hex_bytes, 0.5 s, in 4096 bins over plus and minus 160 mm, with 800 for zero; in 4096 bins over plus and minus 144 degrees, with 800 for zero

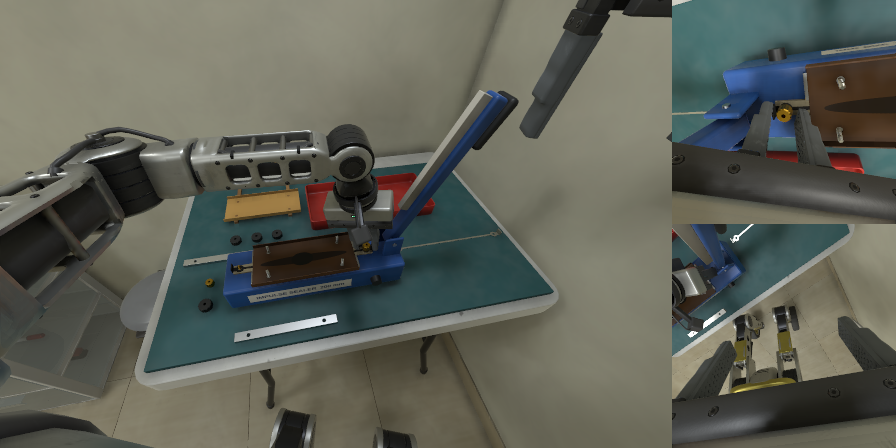R 232 98 205, 0 100 0, 99 0 -16, 110. L 59 390 314, 20 98 4, -96 19 20, 25. Base. Head 9 47. Camera 495, 0 73 68, 100 0 0

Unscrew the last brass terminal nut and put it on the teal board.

8008008008008008000008008018008048009C3C54800800800800800
